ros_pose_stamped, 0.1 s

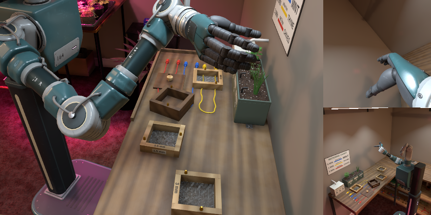R 708 -157 449, 99 1 -12, 3 -99 13, 96, tips 15 -12 123, 21 106 124, 4 106 125, -13 107 122, -28 104 102. Base. Camera 731 -677 668, -29 74 -60, 93 37 0
pose: {position: {x: 0.7079, y: -0.1570, z: 0.4491}, orientation: {x: 0.746, y: 0.054, z: 0.663, w: 0.038}}
gripper: {position: 0.0960}
thumb: {thumb_x: 0.0149, thumb_y: -0.0120, thumb_z: 0.1231}
index: {index_x: 0.0211, index_y: 0.1056, index_z: 0.1242}
middle: {middle_x: 0.0039, middle_y: 0.1063, middle_z: 0.1253}
ring: {ring_x: -0.0126, ring_y: 0.1067, ring_z: 0.1216}
little: {little_x: -0.0282, little_y: 0.1044, little_z: 0.1022}
base: {forward: 0.0000, left: 0.0000, turn_left: 0.000}

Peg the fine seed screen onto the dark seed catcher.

pose: {position: {x: 0.7085, y: -0.1567, z: 0.4487}, orientation: {x: 0.746, y: 0.054, z: 0.663, w: 0.039}}
base: {forward: -0.0105, left: 0.0580, turn_left: 0.001}
